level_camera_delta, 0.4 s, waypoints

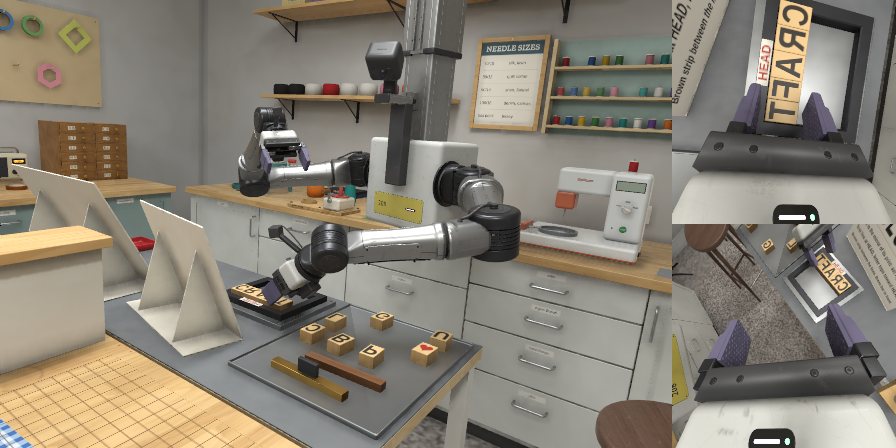R -120 103 1221, 38 63 -68, -90 8 -43, 94. L -99 352 949, -58 70 42, 59 0 81, 53. Base. Camera 409, 1 20 98, 100 -6 0

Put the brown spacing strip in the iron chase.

R500500500 L520472463500499500479 B500500500
